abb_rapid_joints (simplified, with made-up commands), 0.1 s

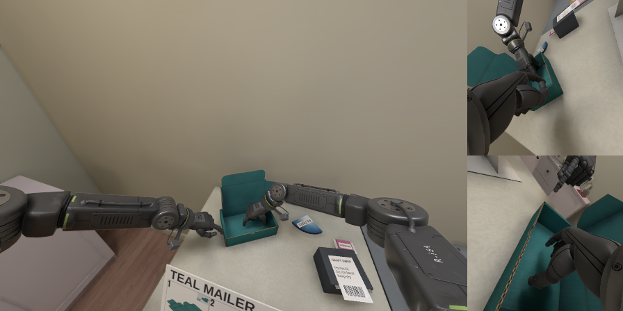R joints 70 40 -96 79 112 -47 -64, 521 -133 841, 0 -2 -100, 5 100 -2, 46, tips 13 0 104, 13 81 105, 5 36 62, -8 34 55, -18 32 46. L joints 95 39 -124 109 87 -20 -6, 454 54 901, 2 -4 -100, -28 96 -4, 0, tips 27 -66 79, 24 -93 102, 5 -33 54, -8 -32 49, -18 -31 46. Torso joints 761. Base. Camera 142 -9 1451, 83 -8 -55, -10 -100 0
T_ROB_R: MoveAbsJ [70.3,40.1,-96.5,79.0,112.4,-46.8,-64.0], v10, fine, tool0;
T_ROB_R: g_MoveTo 45.7;
T_ROB_R: Set_thumb [12.9,0.2,104.1];
T_ROB_R: Set_index [12.6,80.5,105.2];
T_ROB_R: Set_middle [5.1,36.4,62.5];
T_ROB_R: Set_ring [-8.0,33.9,55.1];
T_ROB_R: Set_little [-17.9,31.8,46.2];
T_ROB_L: MoveAbsJ [94.9,38.7,-124.2,108.9,86.8,-20.1,-5.7], v10, fine, tool0;
T_ROB_L: g_MoveTo 0.0;
T_ROB_L: Set_thumb [27.4,-65.8,79.2];
T_ROB_L: Set_index [23.7,-93.0,101.8];
T_ROB_L: Set_middle [4.8,-33.3,54.2];
T_ROB_L: Set_ring [-8.0,-31.5,49.1];
T_ROB_L: Set_little [-18.4,-31.0,46.2];
Set_torso [760.9];
Set_base [0.0,0.0,0.0];

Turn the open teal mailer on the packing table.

T_ROB_R: MoveAbsJ [71.6,44.5,-97.0,85.3,111.4,-47.7,-63.1], v300, fine, tool0;
T_ROB_R: g_MoveTo 45.6;
T_ROB_R: Set_thumb [12.2,0.2,104.2];
T_ROB_R: Set_index [12.6,80.5,105.4];
T_ROB_R: Set_middle [5.1,36.4,62.6];
T_ROB_R: Set_ring [-8.0,34.0,54.7];
T_ROB_R: Set_little [-17.8,31.8,46.1];
T_ROB_L: MoveAbsJ [89.9,34.6,-123.1,105.6,87.1,-19.4,-10.0], v200, fine, tool0;
T_ROB_L: Set_thumb [28.0,-66.2,79.9];
T_ROB_L: Set_index [23.7,-93.6,101.5];
T_ROB_L: Set_ring [-8.0,-31.6,49.0];
T_ROB_L: Set_little [-18.3,-31.1,46.1];
Set_torso [760.1];
Set_base [0.0,0.1,0.0];
